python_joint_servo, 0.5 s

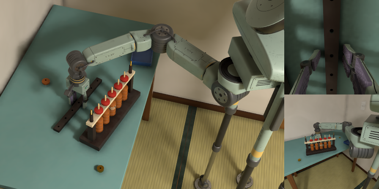R joints 63 92 -95 78 -88 85 -35, 779 -247 761, 0 0 -100, 76 -65 0, 49. Torso joints 609. Base. Camera 886 1045 2300, -19 -63 -75, -98 21 7
arm.servo_j([1.092, 1.598, -1.660, 1.353, -1.528, 1.492, -0.605])
arm.gripper.move(0.049)
torso.move(0.609)
base.move(0.000, 0.000, 0.000)

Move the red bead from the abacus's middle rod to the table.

arm.servo_j([1.094, 1.617, -1.645, 1.355, -1.513, 1.510, -0.605])
arm.gripper.move(0.050)
